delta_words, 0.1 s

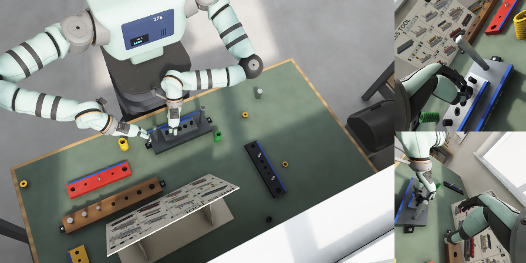R -161 1028 484, 17 99 3, 97 -16 -17, 69, tips 12 -2 104, 20 80 106, 6 81 105. L -46 1167 592, -1 100 0, -11 0 99, 16, tips 13 -23 104, 20 -51 105, 6 -52 105. Base. Camera 1229, 4 89 45, 100 -4 0

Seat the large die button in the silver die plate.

R open 1i500500500m500501500 L down 1 tipaway 0 close 14t501488497i499506498m500507497 B500500500
